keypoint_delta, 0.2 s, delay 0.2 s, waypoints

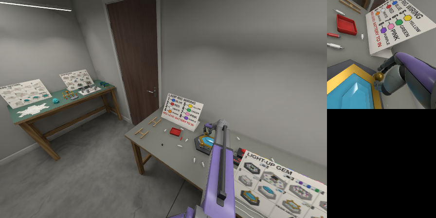R 400 764 706, 2 100 0, -30 1 95, 29, tips 15 26 122, 24 70 123, 7 69 123, -8 32 77, -18 32 68. Base. Camera 1703, 0 57 82, 100 0 0

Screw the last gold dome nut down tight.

R502500500531501528461500475t500500500i500500500r500500500l500500502 B500500500
